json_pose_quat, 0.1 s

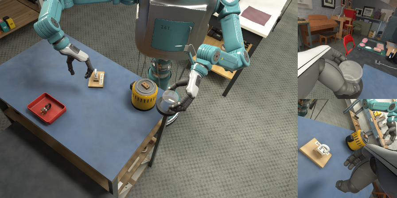R 466 -412 120, 22 -5 -97, 3 100 -5, 44, tips 15 17 124, 21 76 126, 4 76 126. L 625 -41 196, 18 -75 -64, -97 -23 -1, 53, tips 14 -13 124, 21 -80 125, 4 -82 125. Base. Camera 1117 -178 851, -60 7 -80, -2 99 10
{"right": {"position": [0.466, -0.412, 0.120], "rotation": [0.112, 0.012, 0.993, -0.025], "gripper": 0.044, "thumb": [0.015, 0.017, 0.124], "index": [0.021, 0.076, 0.126], "middle": [0.004, 0.076, 0.126]}, "left": {"position": [0.625, -0.041, 0.196], "rotation": [0.261, 0.710, -0.562, 0.334], "gripper": 0.053, "thumb": [0.014, -0.013, 0.124], "index": [0.021, -0.080, 0.125], "middle": [0.004, -0.082, 0.125]}, "base": [0.000, 0.000, 0.000]}

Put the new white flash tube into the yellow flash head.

{"right": {"position": [0.430, -0.375, 0.109], "rotation": [0.031, -0.027, 0.999, -0.003], "middle": [0.004, 0.077, 0.126]}, "left": {"position": [0.624, -0.041, 0.197], "gripper": 0.038, "thumb": [0.016, -0.035, 0.121], "index": [0.020, -0.067, 0.123], "middle": [0.004, -0.073, 0.123]}}
